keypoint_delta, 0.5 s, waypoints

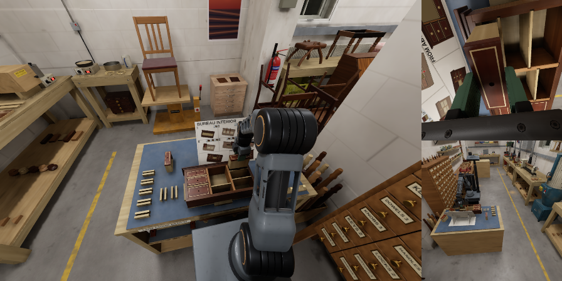R 158 594 487, -1 100 0, 18 0 -98, 36. Base. Head -11 44. Camera 1562, 0 70 71, 100 0 0

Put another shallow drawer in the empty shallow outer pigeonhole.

R501535500507499465494499535 B500500500 E499500
